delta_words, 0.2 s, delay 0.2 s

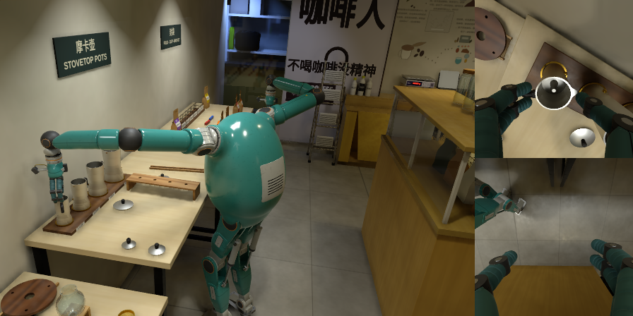R 226 626 2126, 1 100 -1, 11 0 99, 100, tips 0 -60 145, 12 58 146, -12 58 147. L -680 737 1273, 0 100 -1, -28 1 96, 59, tips 0 39 145, 12 -38 146, -12 -38 147. Base. Camera 1734, 2 39 92, 100 -5 0

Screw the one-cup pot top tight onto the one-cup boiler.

R right 0 open 1t500499500i500500500m500500500 L right 2 near 2 ccw 49 open 1t500500500i500500500m500500500
